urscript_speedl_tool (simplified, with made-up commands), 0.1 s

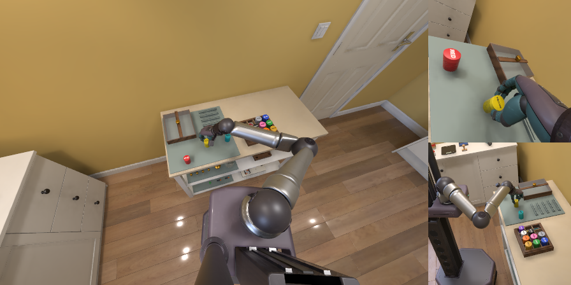R -45 749 462, 0 100 0, -86 0 51, 29, tips 15 24 124, 24 68 125, 6 67 125, -10 40 65, -21 39 59. Base. Camera 812, 0 86 52, 100 0 0

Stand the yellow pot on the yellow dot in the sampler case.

speedl(in_tool([0.001, 0.001, -0.031, 0.00, 0.00, 0.00]), a=5)
rq_move(222)
set_thumb([0.010, 0.058, -0.039])
set_index([-0.007, -0.032, -0.011])
set_middle([0.002, -0.027, -0.018])
set_ring([0.000, 0.000, 0.000])
set_little([0.000, 0.000, 0.000])
set_base([0.000, 0.000, 0.00])
